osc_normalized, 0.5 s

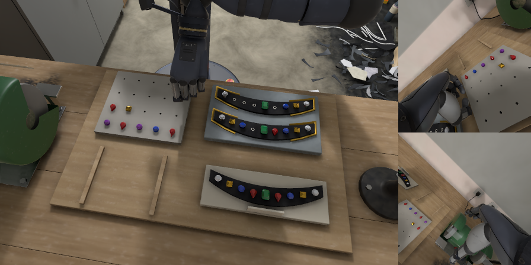R 452 -293 343, 0 0 -100, 100 0 0, 96, tips 15 -12 123, 21 106 124, 4 106 125, -13 107 122, -28 104 102. L 458 -6 64, 3 -1 -100, -98 17 -3, 3, tips 18 -33 105, 18 -60 107, 6 -43 73, -10 -40 65, -21 -39 59. Camera 863 32 585, -50 0 -87, 0 100 0

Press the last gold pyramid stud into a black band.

[0.000, 0.000, 0.000, 0.000, 0.000, 0.000, -1.00, 0.000, 0.000, 0.000, 0.000, 0.000, 0.000, 0.000, 0.000, 0.000, 0.000, 0.000, 0.000, 0.000, 0.000, 0.000, 0.104, -0.680, -0.019, -0.005, -0.008, 0.015, 0.92, 0.003, -0.013, 0.005, 0.003, -0.006, 0.005, 0.000, 0.002, 0.004, 0.002, 0.000, 0.002, -0.002, -0.005, 0.000]
